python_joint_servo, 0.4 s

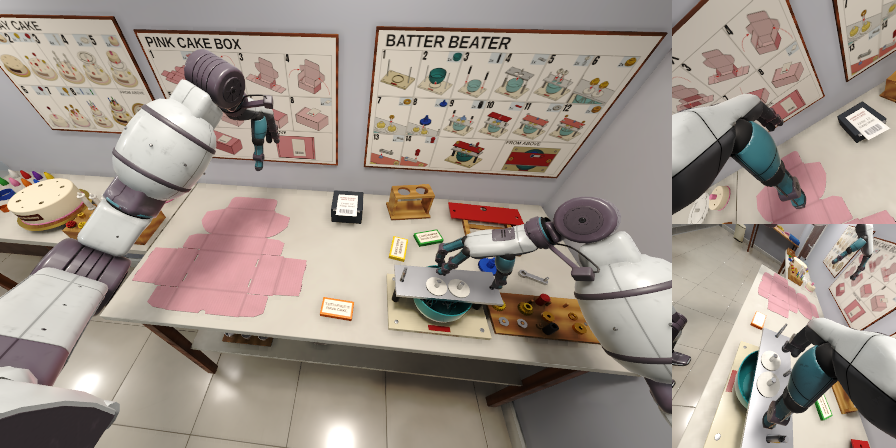R joints 17 44 -5 118 79 -89 -44, 492 -273 197, 1 2 -100, 26 97 2, 111, tips 22 -10 153, 33 121 156, 9 122 154. L joints 53 39 -26 103 39 -92 28, 743 286 348, 0 0 -100, -100 0 0, 119, tips 21 13 152, 30 -130 154, 6 -130 154. Torso joints 568. Base. Camera 107 10 748, 68 8 -73, 12 -99 0
right.servo_j([0.296, 0.773, -0.089, 2.057, 1.382, -1.546, -0.768])
right.gripper.move(0.111)
right.move_thumb(0.022, -0.010, 0.153)
right.move_index(0.033, 0.121, 0.156)
right.move_middle(0.009, 0.122, 0.154)
left.servo_j([0.924, 0.675, -0.459, 1.793, 0.674, -1.613, 0.496])
left.gripper.move(0.119)
left.move_thumb(0.021, 0.013, 0.152)
left.move_index(0.030, -0.130, 0.154)
left.move_middle(0.006, -0.130, 0.154)
torso.move(0.568)
base.move(0.000, 0.000, 0.000)

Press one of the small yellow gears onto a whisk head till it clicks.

right.servo_j([0.292, 0.807, -0.023, 2.085, 1.391, -1.544, -0.665])
right.gripper.move(0.083)
right.move_thumb(0.022, 0.007, 0.153)
right.move_index(0.033, 0.111, 0.155)
right.move_middle(0.009, 0.104, 0.154)
